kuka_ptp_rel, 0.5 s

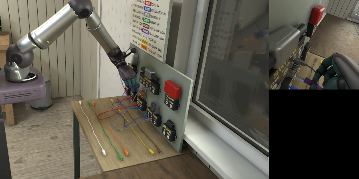R joints 24 50 36 96 91 -71 -19, 602 -133 206, 35 -17 -92, -12 -98 13, 0, tips 18 35 106, 19 55 108, 7 45 62, -10 43 56, -22 42 51. Torso joints 755. Base. Camera -85 -1220 742, 49 78 -39, 86 -50 7

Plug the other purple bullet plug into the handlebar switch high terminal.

PTP_REL {A1 -0.16, A2 0.22, A3 -0.04, A4 -0.29, A5 0.00, A6 -0.06, A7 -0.05}
SET_thumb({thumb_x -0.7, thumb_y -5.8, thumb_z 3.8})
SET_index({index_x -1.0, index_y 5.0, index_z 3.9})
